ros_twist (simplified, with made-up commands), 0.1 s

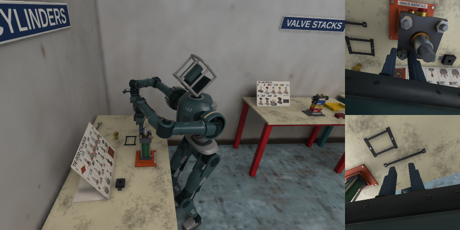R 333 -378 249, 1 -1 -100, -51 -86 0, 25. L 384 -96 228, 0 1 -100, 48 87 1, 24. Base. Camera 746 963 967, -43 -76 -48, -88 47 5

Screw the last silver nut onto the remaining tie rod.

right_twist: {linear: {x: 0.000, y: 0.000, z: 0.000}, angular: {x: 0.00, y: 0.00, z: 0.00}}
right_gripper: {position: 0.025}
left_twist: {linear: {x: 0.000, y: 0.000, z: 0.000}, angular: {x: 0.00, y: 0.00, z: 2.16}}
left_gripper: {position: 0.024}
cmd_vel: {linear: {x: 0.000, y: 0.000}, angular: {z: 0.00}}
